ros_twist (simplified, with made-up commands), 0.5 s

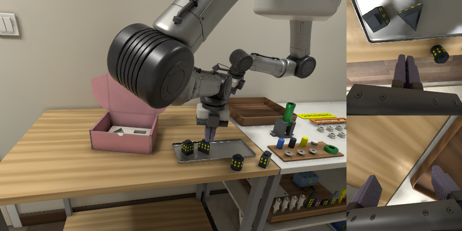R 200 -157 947, 21 -17 -96, -2 -99 17, 94. L 140 184 908, 0 -1 -100, -87 -49 1, 3. Base. Camera -59 746 1239, 47 -78 -41, -84 -54 5

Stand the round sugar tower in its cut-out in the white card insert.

right_twist: {linear: {x: 0.000, y: 0.000, z: 0.000}, angular: {x: 0.00, y: 0.00, z: 0.00}}
right_gripper: {position: 0.094}
left_twist: {linear: {x: -0.092, y: -0.022, z: 0.010}, angular: {x: 0.00, y: 0.00, z: -0.17}}
left_gripper: {position: 0.040}
cmd_vel: {linear: {x: 0.000, y: 0.000}, angular: {z: 0.000}}
